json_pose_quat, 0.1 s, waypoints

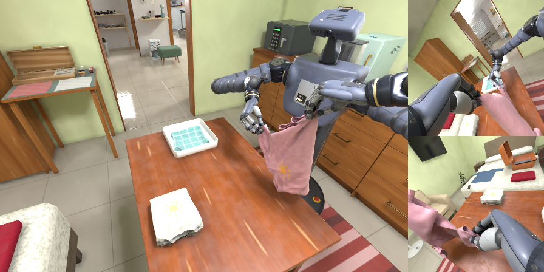R 471 19 225, -2 80 -60, 99 -6 -11, 0, tips 15 39 125, 22 50 126, 4 47 126, -12 47 122, -28 49 109. L 503 202 399, 4 -39 -92, -8 92 -39, 0, tips 14 -42 124, 22 -52 126, 3 -45 125, -13 -47 122, -27 -49 109. Base. Camera 1035 407 679, -47 -65 -60, -81 59 0
{"right": {"position": [0.471, 0.019, 0.225], "rotation": [0.342, -0.668, -0.593, -0.291], "gripper": 0.000, "thumb": [0.015, 0.039, 0.125], "index": [0.022, 0.050, 0.126], "middle": [0.004, 0.047, 0.126], "ring": [-0.012, 0.047, 0.122], "little": [-0.028, 0.049, 0.109]}, "left": {"position": [0.503, 0.202, 0.399], "rotation": [0.010, -0.045, 0.979, -0.199], "gripper": 0.000, "thumb": [0.014, -0.042, 0.124], "index": [0.022, -0.052, 0.126], "middle": [0.003, -0.045, 0.125], "ring": [-0.013, -0.047, 0.122], "little": [-0.027, -0.049, 0.109]}, "base": [0.000, 0.000, 0.000]}

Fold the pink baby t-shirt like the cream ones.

{"right": {"position": [0.468, 0.000, 0.251], "rotation": [0.270, -0.706, -0.608, -0.245], "gripper": 0.001, "thumb": [0.020, 0.076, 0.104], "index": [0.019, 0.028, 0.114], "middle": [0.005, 0.037, 0.120]}, "left": {"position": [0.511, 0.214, 0.376], "rotation": [0.009, -0.041, 0.979, -0.199], "thumb": [0.020, -0.078, 0.104], "index": [0.019, -0.029, 0.115], "middle": [0.006, -0.037, 0.119]}}
